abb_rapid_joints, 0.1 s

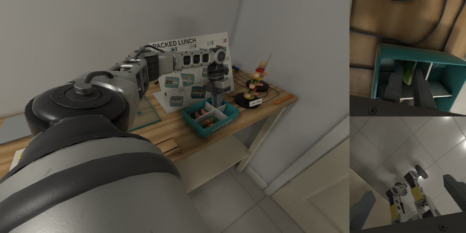R joints 149 64 -121 118 -59 100 -100, 329 -279 268, 0 0 -100, -50 -87 0, 110. L joints 73 59 -76 64 100 -84 5, 504 405 34, 2 -30 -95, 5 -95 30, 17. Torso joints 407. Base. Head 59 43. Camera 82 72 426, 38 63 -68, 86 -51 0
T_ROB_R: MoveAbsJ [148.7,64.4,-121.2,118.3,-59.0,99.6,-100.3], vmax, fine, tool0;
T_ROB_R: g_MoveTo 110.0;
T_ROB_L: MoveAbsJ [72.9,59.2,-75.5,64.0,99.9,-84.0,5.5], vmax, fine, tool0;
T_ROB_L: g_MoveTo 16.9;
Set_torso [406.8];
Set_base [0.0,0.0,0.0];
Set_head [59.3,42.6];

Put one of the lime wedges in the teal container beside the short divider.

T_ROB_L: MoveAbsJ [71.8,58.9,-75.5,63.6,99.7,-82.8,5.0], vmax, fine, tool0;
T_ROB_L: g_MoveTo 15.8;
Set_base [-0.1,0.0,0.0];
